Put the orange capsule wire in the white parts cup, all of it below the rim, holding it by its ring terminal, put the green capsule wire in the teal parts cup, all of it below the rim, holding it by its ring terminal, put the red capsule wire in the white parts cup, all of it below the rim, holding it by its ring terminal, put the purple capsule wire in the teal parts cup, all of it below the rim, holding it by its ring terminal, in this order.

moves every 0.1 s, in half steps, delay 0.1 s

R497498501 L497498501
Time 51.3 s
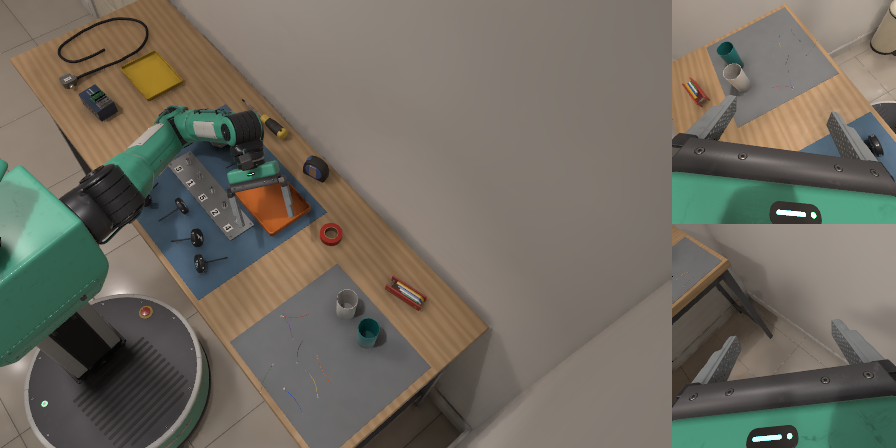C560 R387802235580560500497504400110e280834251 L474795418525566429404528492110e405818504

R497500501 L497500501
Re499498504 Le496496499
Re496496509 Le490492498
Re493492512 Le486488497
Re492488516 Le482486495
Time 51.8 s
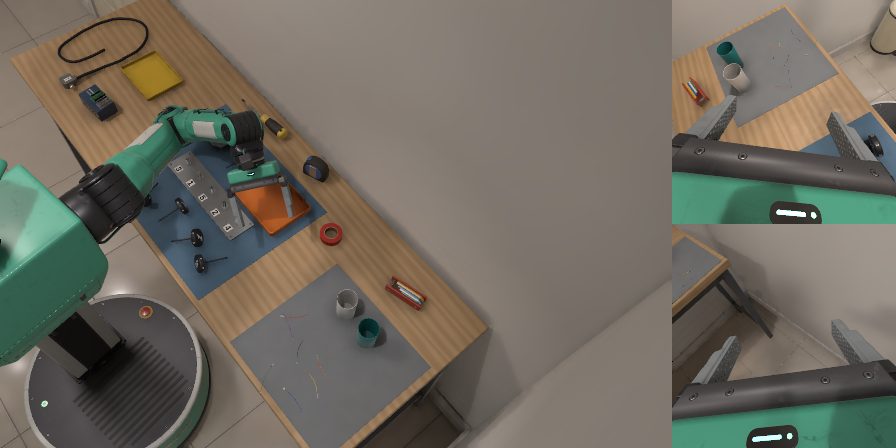C560 R387802235580560500497504400110e279833253 L474795418525566429404528492110e404817504

Re491486518 Le478484496
Re490484522 Le476480495
Re489482524 Le474478495
R500500500e488478525 Le472474494
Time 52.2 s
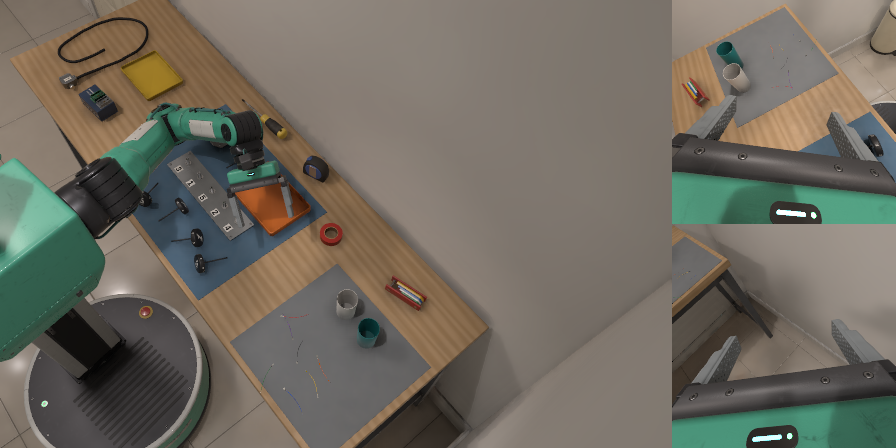C560 R387802235580560500497504400110e277830257 L474795418525566429404528492110e399813503

Re487476527 Le471474491
Re487474527 L499498502e471472491
Re487474527 Le471470491
R497498501e489474528 L497498501e473468492
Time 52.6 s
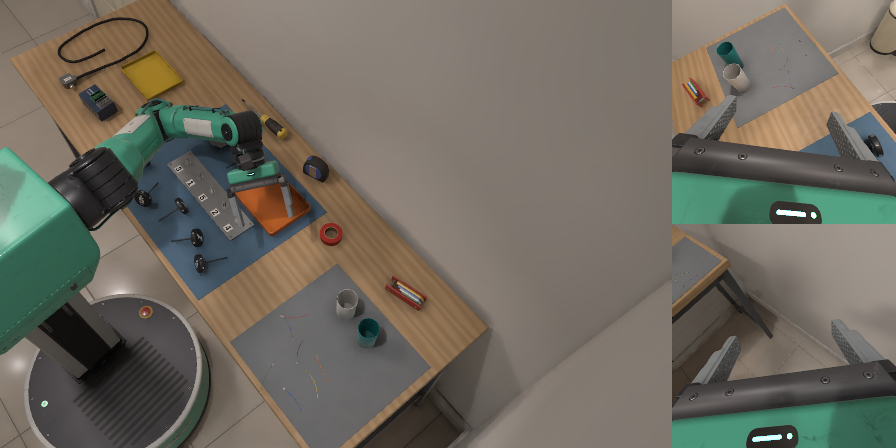C560 R387802235580560500497504400110e275825263 L474795418525566429404527492110e393807501

Re489472528 L497496501e473470492
Re491474524 Le476472491
Re491476522 Le478474491
R497498501e493478519 Le481476493
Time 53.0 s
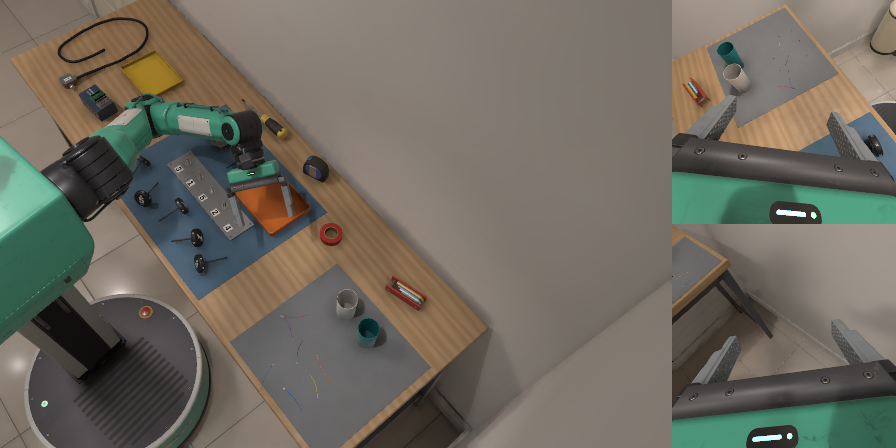C560 R387802235580560500497504400110e273819268 L474795418525566429404527492110e388801499

Re494480515 Le483478494
Re496484511 L497496501e487482495
R500496500 Le491488496
L499496502
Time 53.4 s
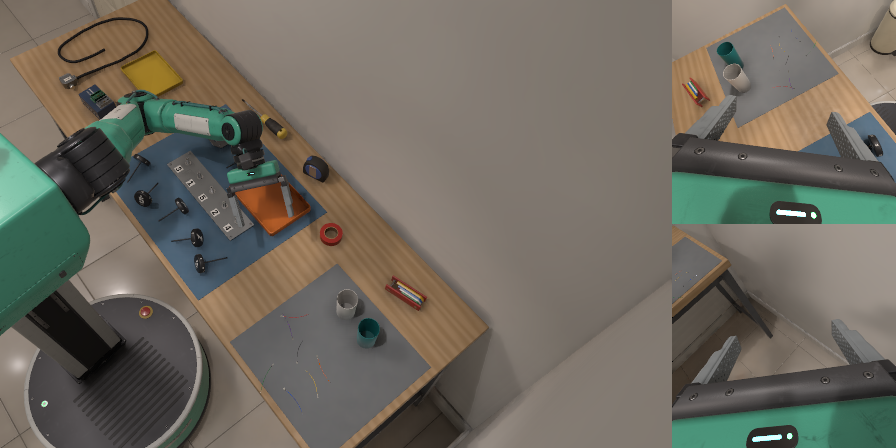C560 R387802235580560500497504400110e272815271 L474795418525566429404527492110e385797498

hold
R497498501
hold
L497498501
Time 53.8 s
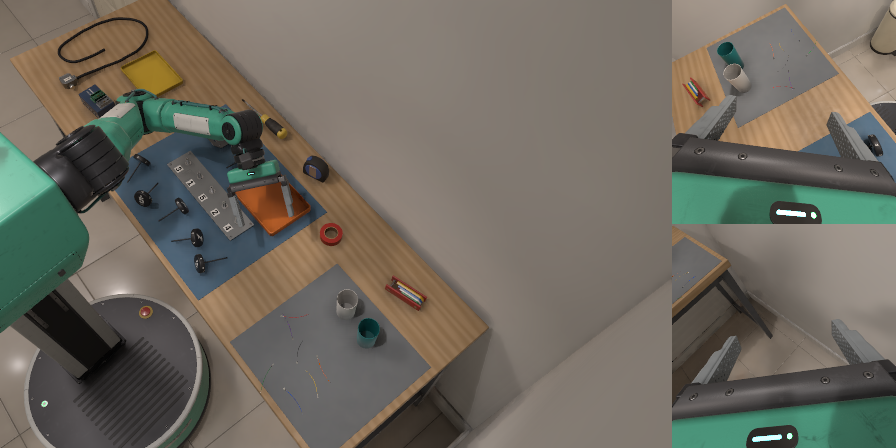C560 R387802235580560500497504400110e272815271 L474795418525566429404527492110e385797498

hold
L498500499
L500504489500498500500
L501510475501498503500
L503522452503496508500
L507534432505494510500
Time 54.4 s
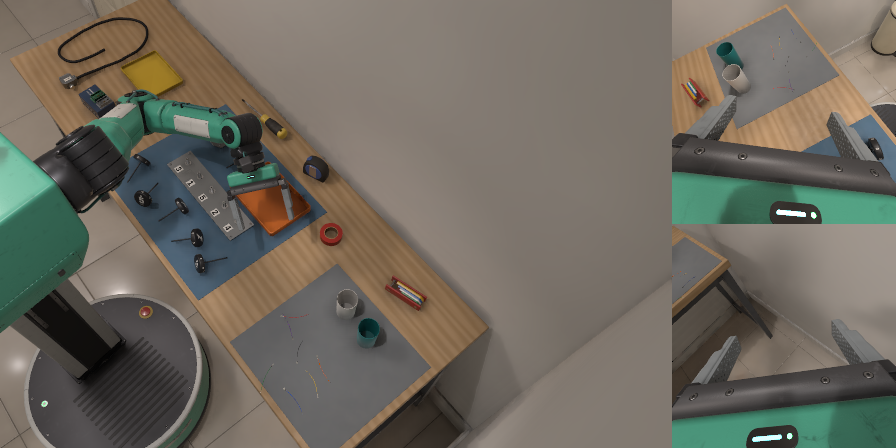C560 R387802235580560500497504400110e272815271 L474797415525567430404526491110e389797498

L509540420504492512500
L509542416506492513500
L507542413506494513500
L507542413504494512500
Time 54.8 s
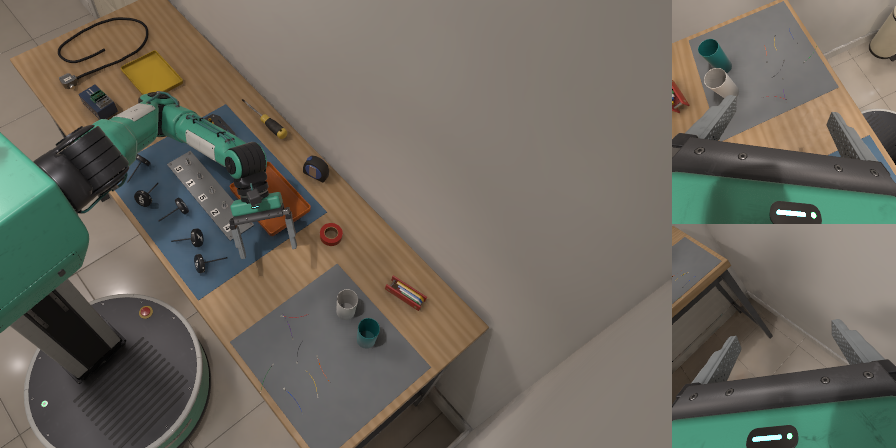C560 R387802235580560500497504400110e272815271 L476806398522572435403518487110e405797496

L507542413503492514500
L509542416503492514500
L510540418503492514500
L508536424504494512500e552556424
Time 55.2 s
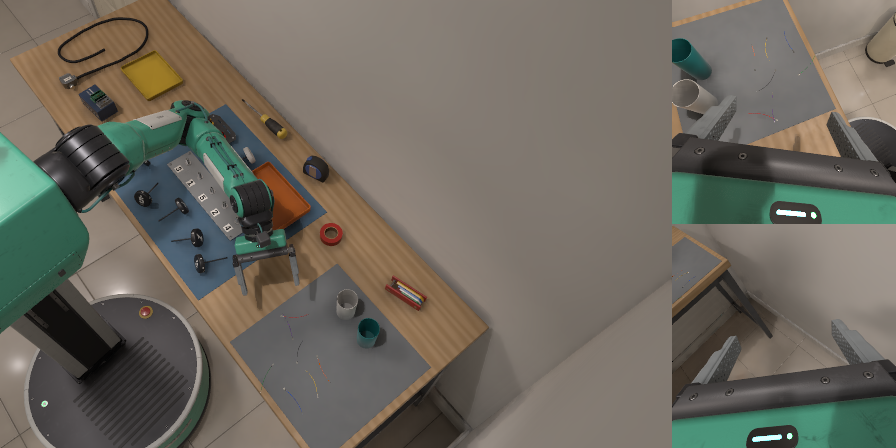C560 R387802235580560500497504400110e272815271 L479815379519576438402509482110e423800488

L506528440503496510500e519574415
L502516460500496504500e498566426
L500506483501498503500e495534462
hold
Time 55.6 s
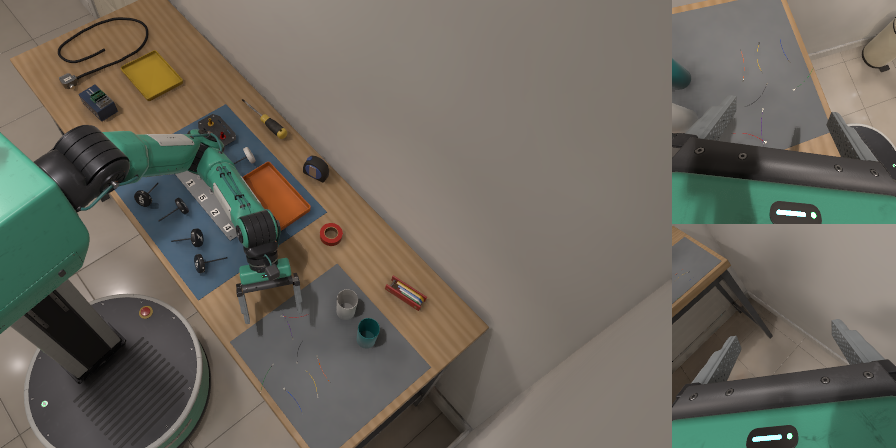C560 R387802235580560500497504400110e272815271 L480821368516579440402504478110e425813474

hold
hold
hold
hold
hold
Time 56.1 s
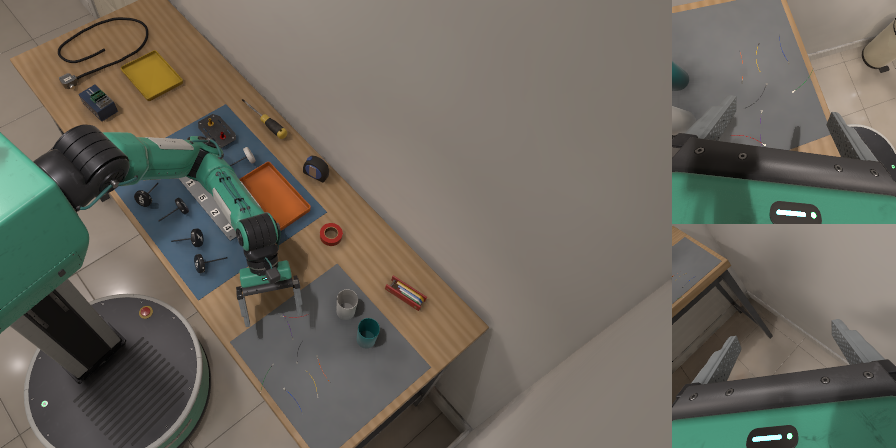C560 R387802235580560500497504400110e272815271 L480821368516579441402503478110e425812474

L497498503
hold
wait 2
L509506499500500500460e493518480
L521518495500498500460e486534463
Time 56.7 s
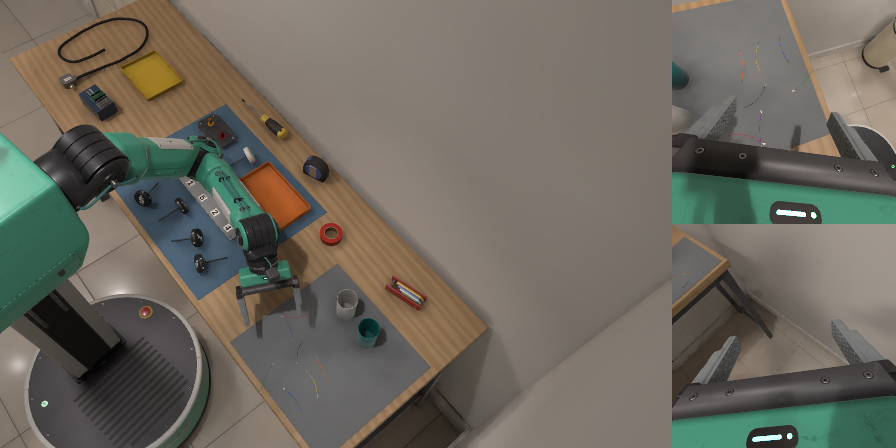C560 R387802235580560500497504400110e272815271 L480821368516579441402503478110e425812474

L537536488499496502460e494532459
L552550486499496502460
L562560483500496500460
L567562482500494500477
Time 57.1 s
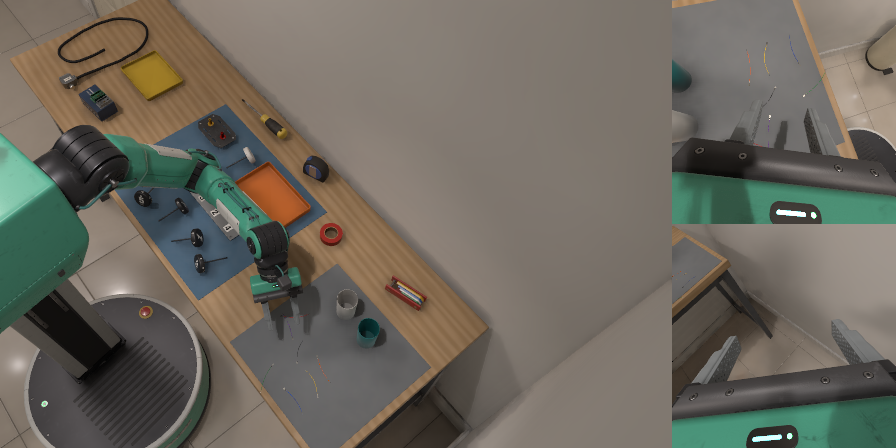C560 R387802235580560500497504400110e272815271 L489829366516579441403502477030e425819465

L562562483499494502500
L559558486501494503500
L543542488
L529526492
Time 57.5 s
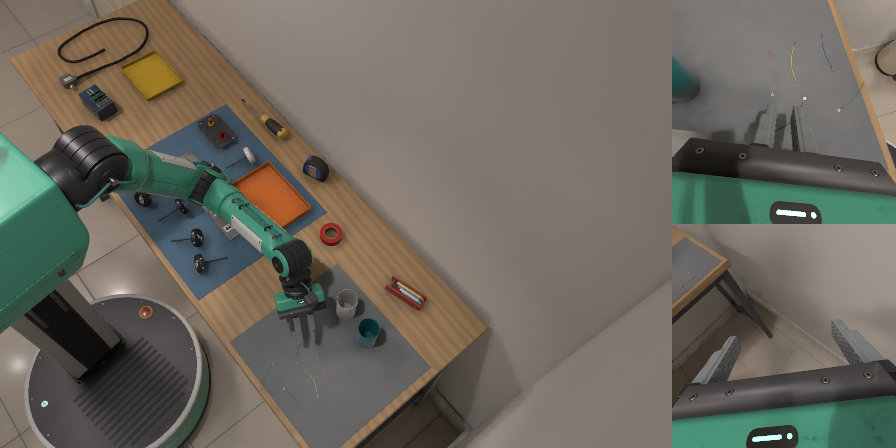C560 R387802235580560500497504400110e272815271 L500841362516579441404500473018e427821459

L512510496
L504502501500498500500
hold
hold
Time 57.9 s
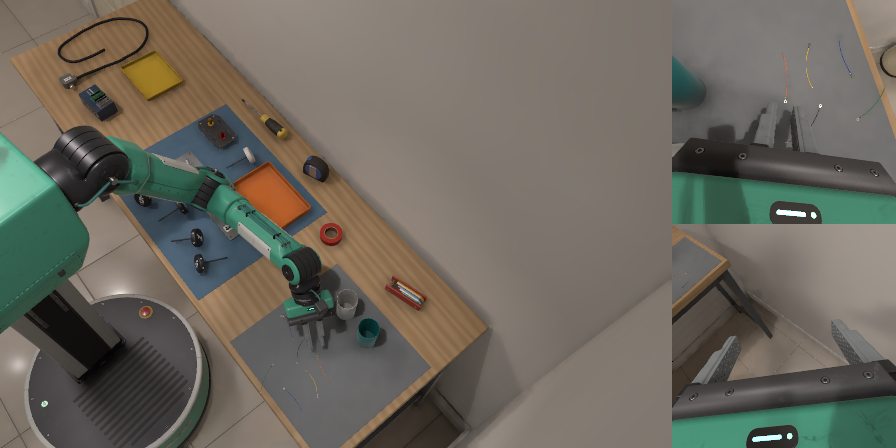C560 R387802235580560500497504400110e272815271 L504845361517580442404500472018e429821457

L501504492500498500494
L503510480
L506514468498496499500
L505518464498494499500
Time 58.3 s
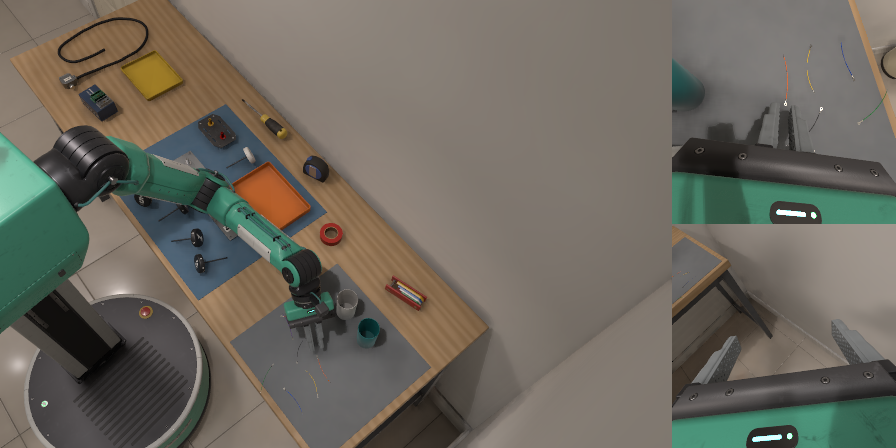C560 R387802235580560500497504400110e272815271 L505846358517580442404500471012e429823453

L504516474
L501512487
L501510498
L499508502
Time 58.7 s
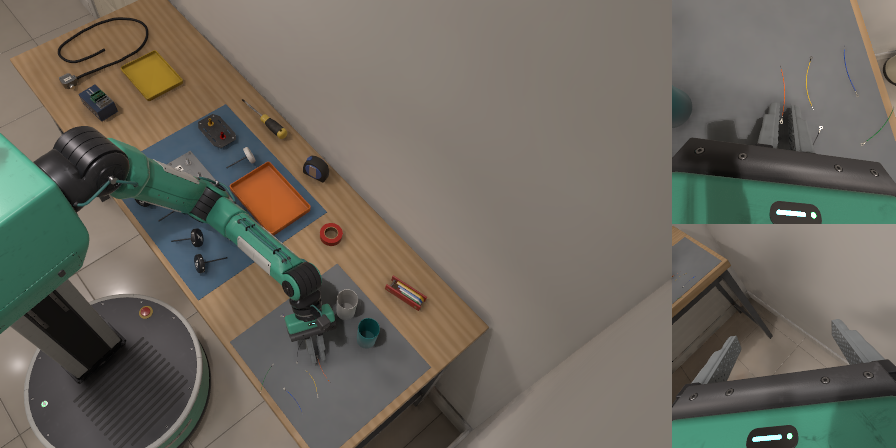C560 R387802235580560500497504400110e272815271 L506849353519579442405500469012e429824450

L499508502
L499510502
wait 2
L499508502
L499506502
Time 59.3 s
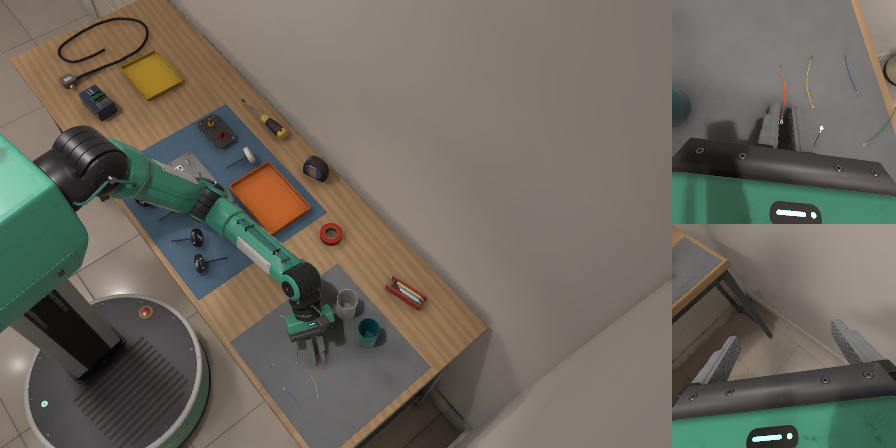C560 R387802235580560500497504400110e272815271 L506850353519579442405500469012e429824449

hold
hold
L499504502502500501488
hold
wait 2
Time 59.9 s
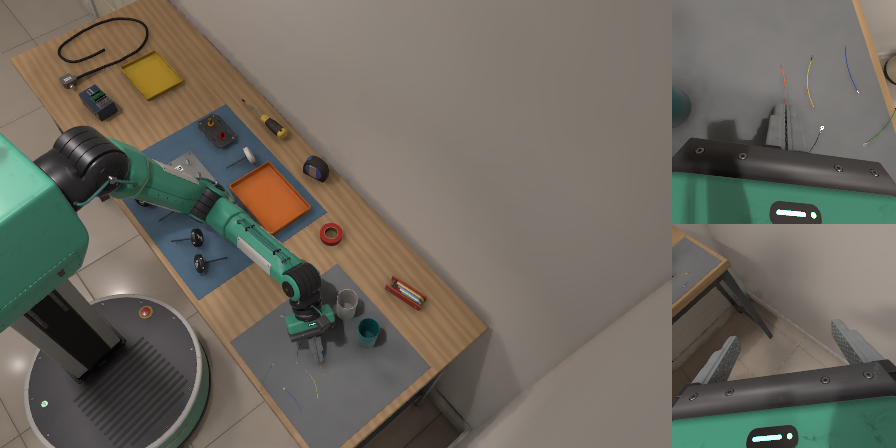C560 R387802235580560500497504400110e272815271 L506850353519579442405500469000e429824449

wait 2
L499498502
L500488504504502501500
L504464512513510505500e547476505
L507440520522518510500e578458504
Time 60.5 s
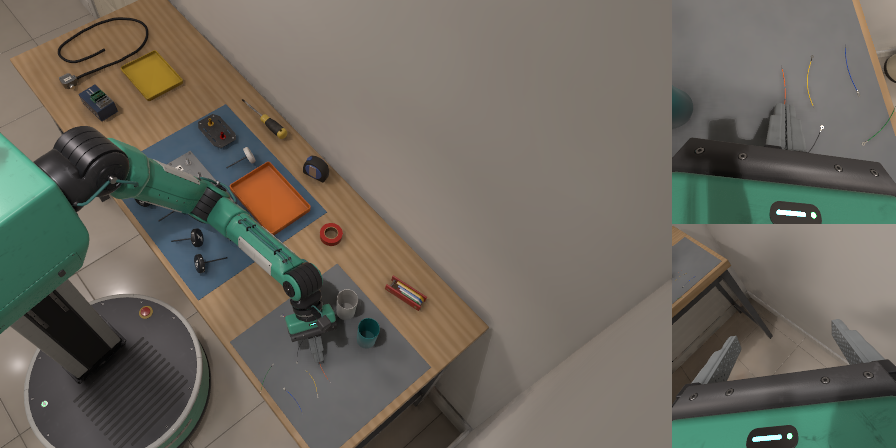C560 R387802235580560500497504400110e272815271 L506847354516582445404500472000e433823450

L513424528531524514500
L514418535539530515500
L517414541544532513500
L516420542545532511500
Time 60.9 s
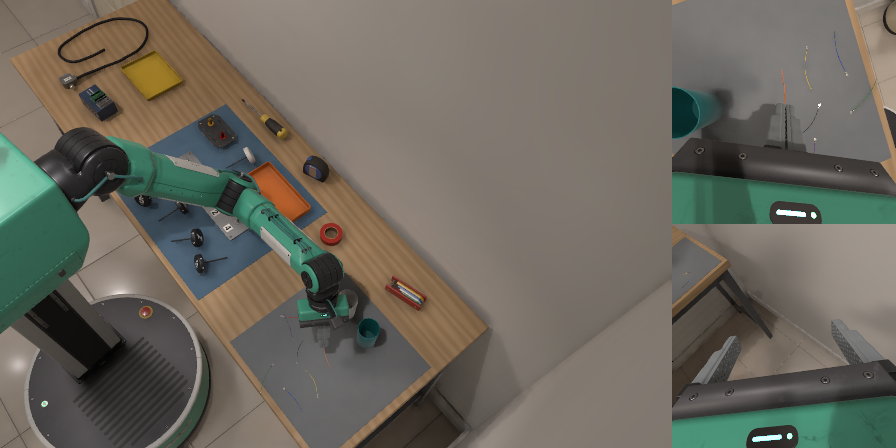C560 R387802235580560500497504400110e272815271 L509830361500594467401496490000e453810448

L521434553543532510500e584422483
L526446566544532508500e578408504
L530460578543532506500e568400519
L534466586544532502500e558400522
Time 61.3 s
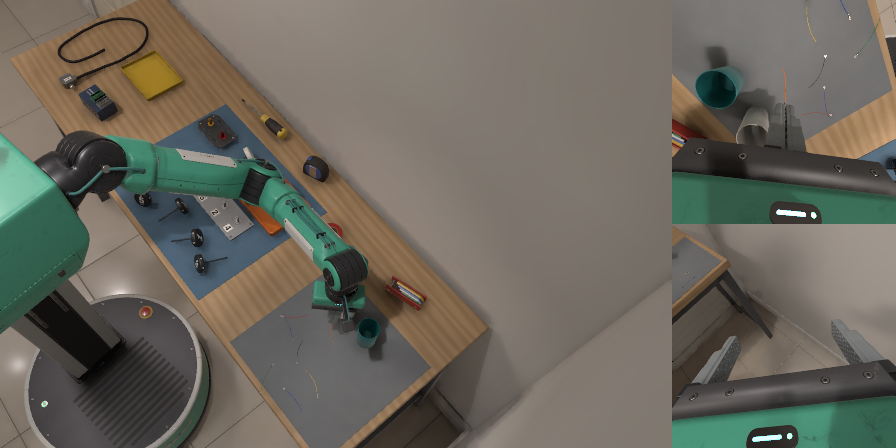C560 R387802235580560500497504400110e272815271 L515819374490600499401490510000e469791448

L536472586545532500500e547406522
L534474579541530499500e540410519
L527478564533524498500e528424517
R497498501 L515484544522514498500e515450510
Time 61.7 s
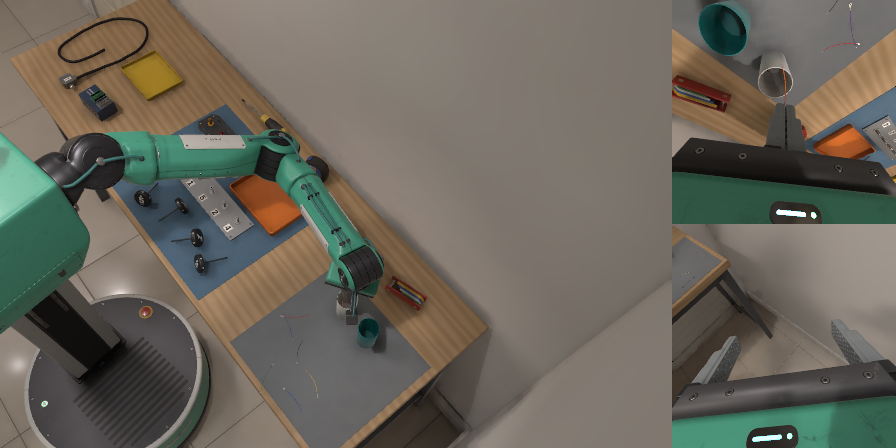C560 R388802235580560500497504400110e272815271 L522813390494595529405485527000e477773453

L506492524511508498500e507478503
hold
hold
hold
hold
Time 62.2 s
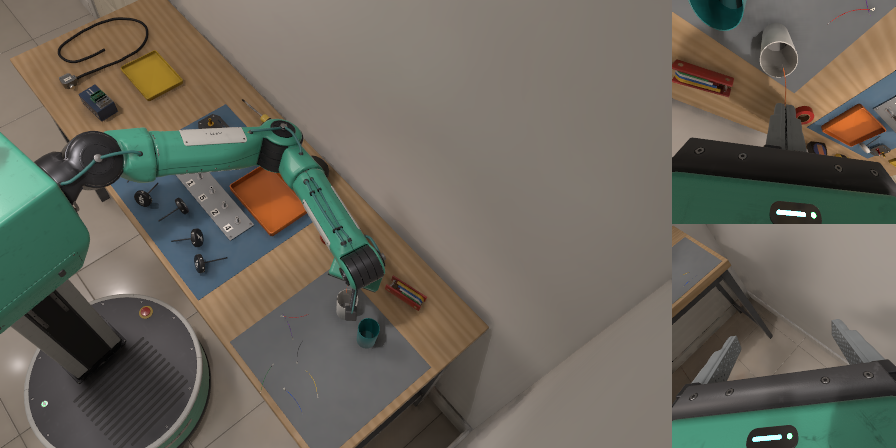C560 R387802235580560500497504400110e272815271 L523812393495594534406485530000e478770454

hold
L496498499
L497498497
hold
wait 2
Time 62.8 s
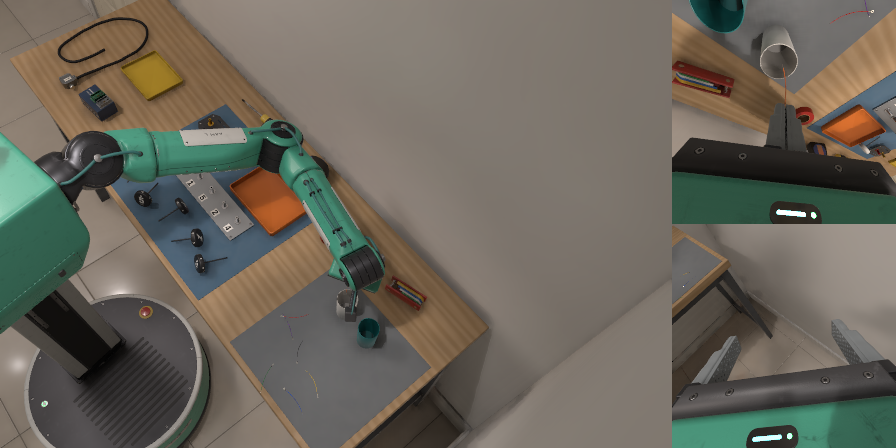C560 R387802235580560500497504400110e272815271 L523812392495594534406485530000e478770453

L496508499e501498496
L496522494e501498496
L495542490e503500493
L495558485e501512487
L495562485e500520483
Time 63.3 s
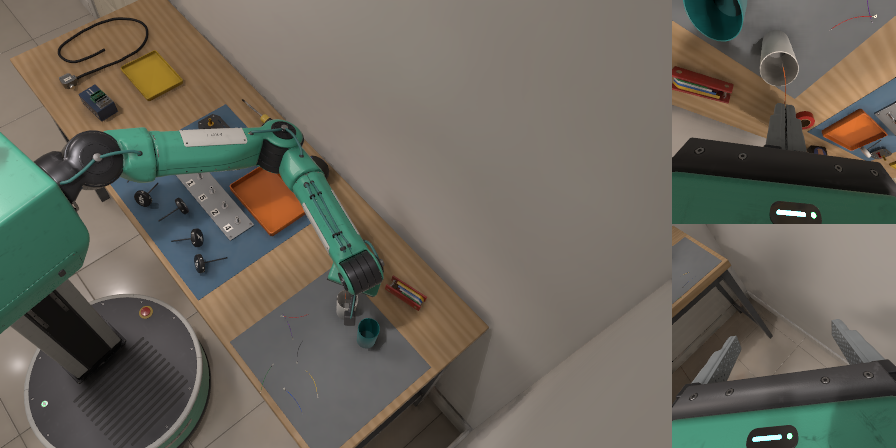C560 R387802235580560500497504400110e271815271 L523819391496594534406485529000e479770452

L495560485
L495546490498500499500
L497534492
L498522495
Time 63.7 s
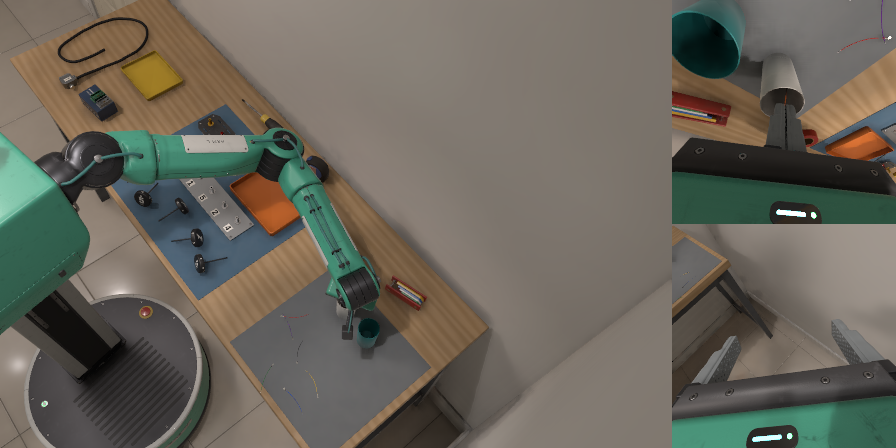C560 R387802235580560500497504400110e272815271 L522830388495594534406485529000e478774450

L497512497
hold
hold
hold
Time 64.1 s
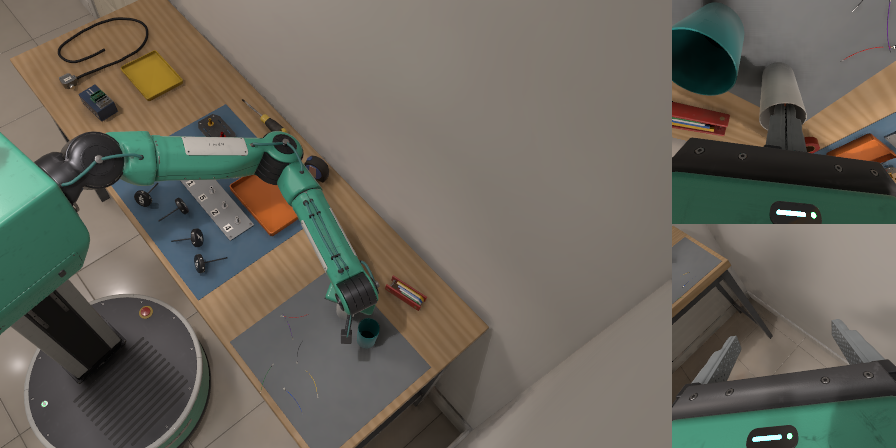C560 R387802235580560500497504400110e272815271 L522833387496594534406485530000e478775449

hold
hold
L499498502
hold
L499498502
hold
hold
L497498501500500500510
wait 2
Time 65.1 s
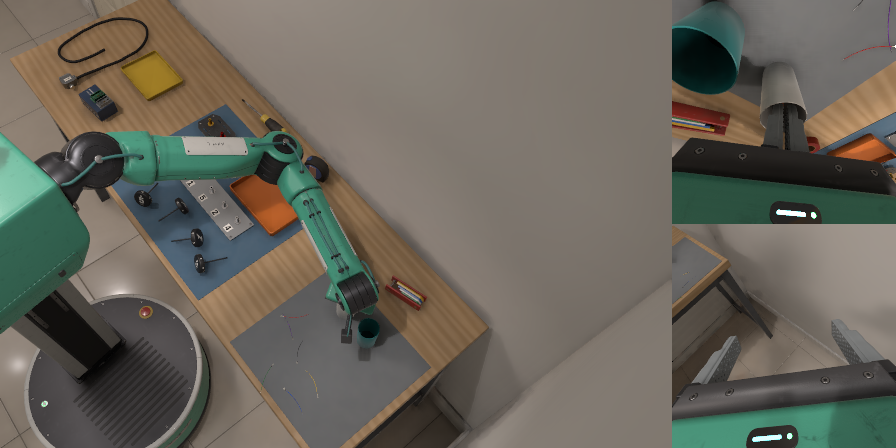C560 R387802235580560500497504400110e272815271 L522833388496594534406485530010e478775449

hold
hold
hold
L498488499
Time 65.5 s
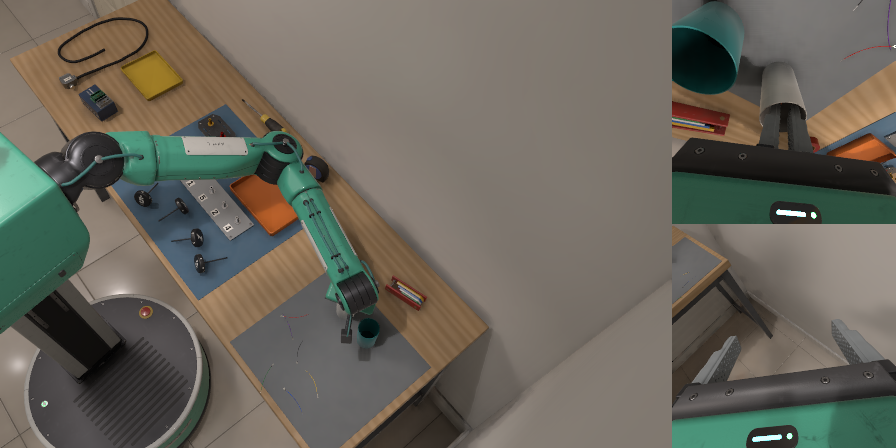C560 R387802235580560500497504400110e272815271 L522833388496594534406485530010e478775449

L496476499
L485468490493500502500
L470468478484502503500
L451480464474504505500
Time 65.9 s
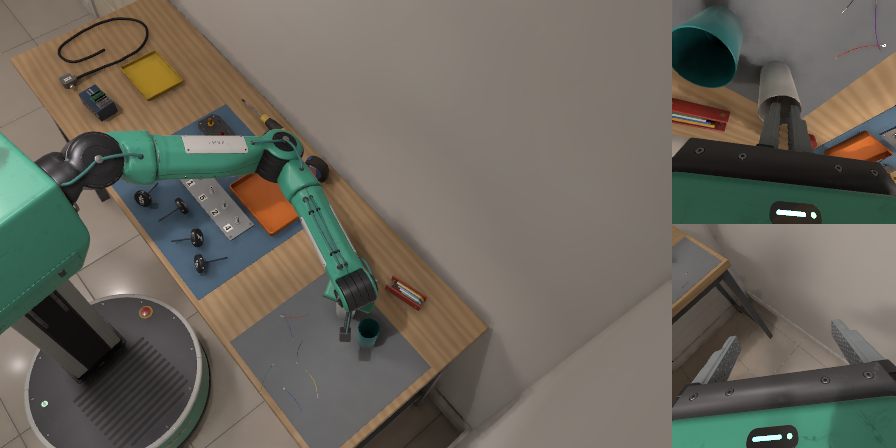C560 R387802235580560500497504400110e272815271 L520828385495596529406486531010e478774451

L438492455467504507500
L431500450463506507500
L430502448462506509500
L430504448462506509500e483504528
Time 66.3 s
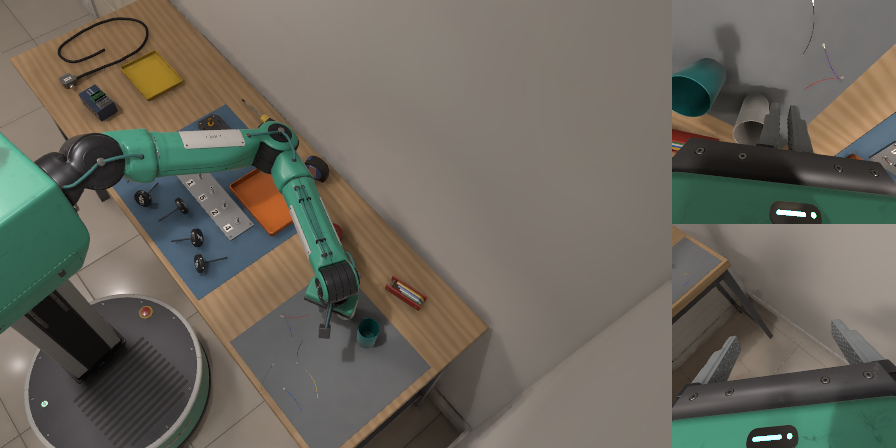C560 R387802235580560500497504400110e272815271 L507828375491599505408490538010e474775458

L432504448462504509500
L433508451462504511500
L433516451461506513500
L440528456462506511500
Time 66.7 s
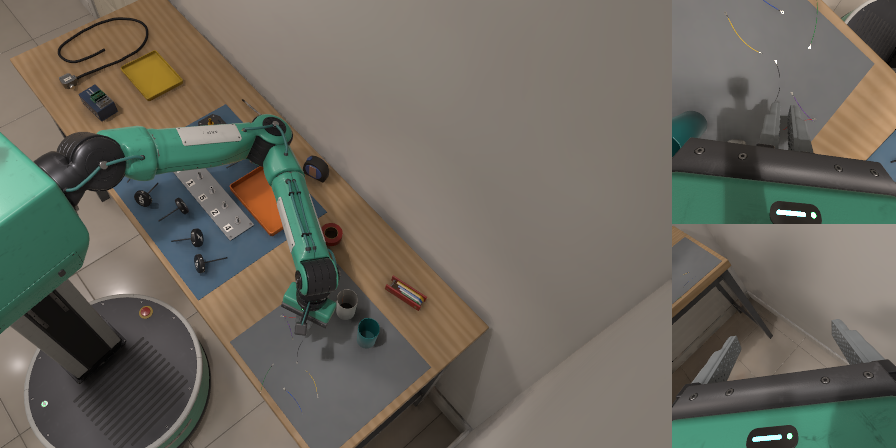C560 R387802235580560500497504400110e272815271 L493830365484596479410494544010e470777463

L445540460463506512500
L450548464463506512500
L454548468466504511500
L466536476473502509500
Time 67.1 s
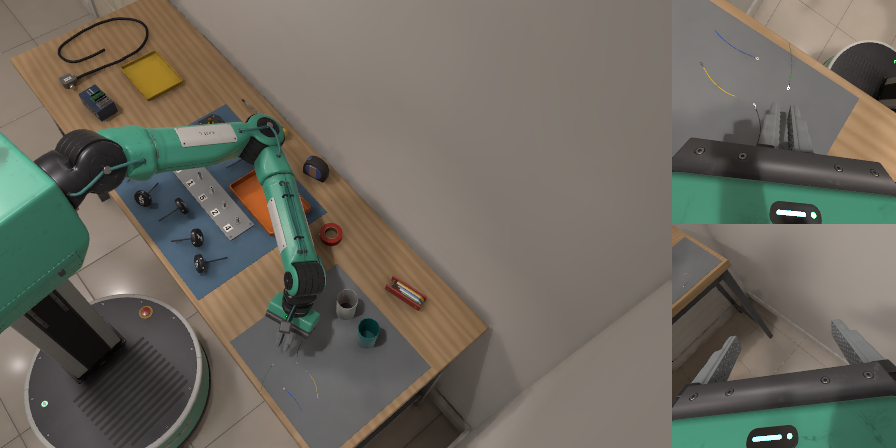C560 R387802235580560500497504400110e272815271 L483840357475587457413499549010e465783467

L476522484483502506500
hold
L496502499
hold
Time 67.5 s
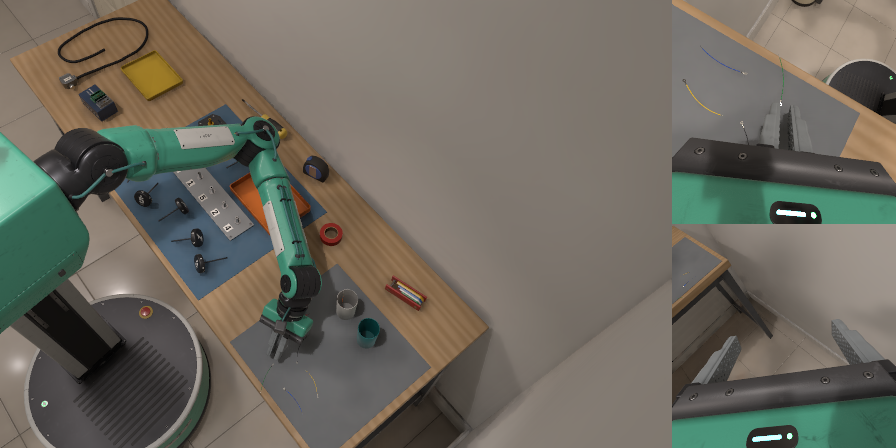C560 R387802235580560500497504400110e272815271 L480843354472582451413500550010e463785468

hold
L494504493500502500500
L491510484
L488516474500504500500
L487518472
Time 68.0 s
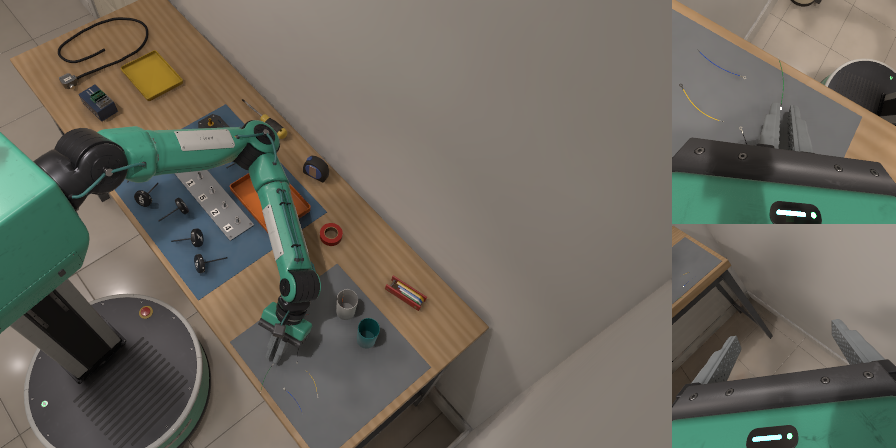C560 R387802235580560500497504400110e272815271 L478845351471582451414500551010e463788465

L491514479
L495510492
L498508499
L497508501
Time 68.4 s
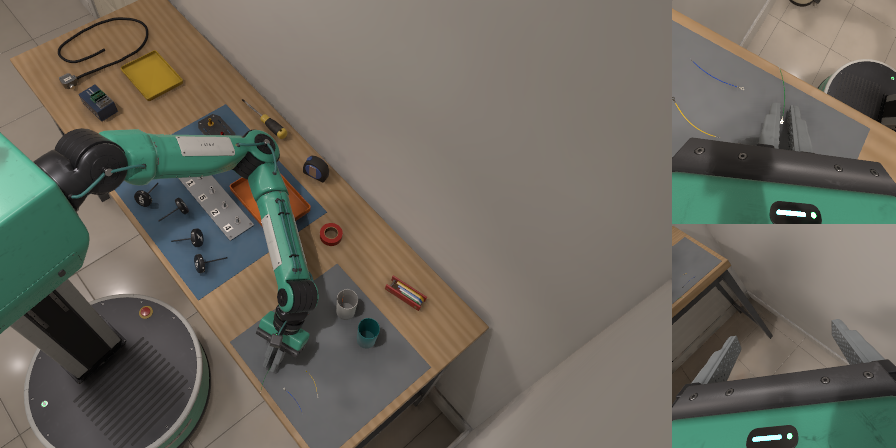C560 R387802235580560500497504400110e272815271 L477848349471582452414500552010e462791462

hold
L497502501
hold
hold
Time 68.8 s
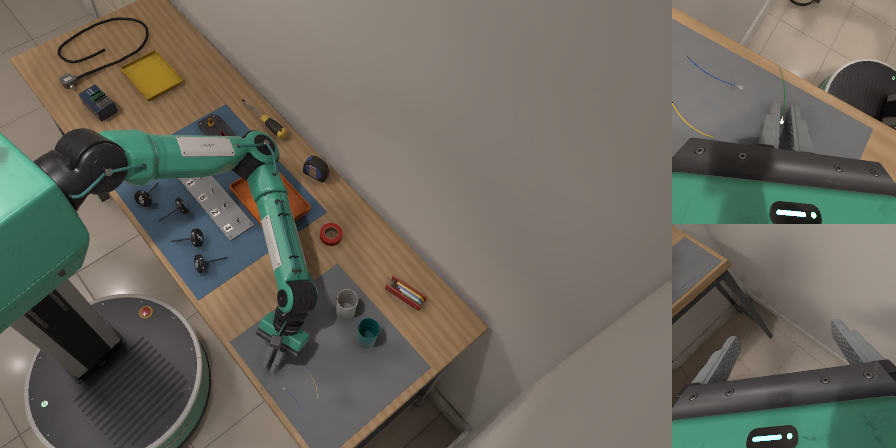C560 R387802235580560500497504400110e272815271 L477849349471582451414500552010e462791462

hold
L498500499
L499502497
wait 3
L498500499500500500490
hold
